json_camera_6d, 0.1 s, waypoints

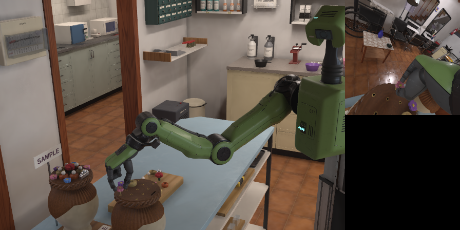R -171 229 1324, 0 95 32, -93 12 -36, 9, tips 15 29 124, 15 61 125, 6 45 63, -10 43 56. Base. Camera 1734, -3 -94 -33
{"arm": {"position": [-0.171, 0.229, 1.324], "rotation": [0.377, 0.299, -0.877, -0.926, 0.118, -0.358], "gripper": 0.009, "thumb": [0.015, 0.029, 0.124], "index": [0.015, 0.061, 0.125], "middle": [0.006, 0.045, 0.063], "ring": [-0.010, 0.043, 0.056]}, "base": [0.000, 0.000, 0.000]}

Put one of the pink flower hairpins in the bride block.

{"arm": {"position": [-0.170, 0.246, 1.330], "rotation": [0.362, 0.301, -0.882, -0.932, 0.115, -0.343], "gripper": 0.000, "thumb": [0.017, 0.057, 0.114], "index": [0.021, 0.033, 0.113], "middle": [0.007, 0.044, 0.064], "ring": [-0.010, 0.044, 0.056]}, "base": [0.000, 0.000, 0.000]}
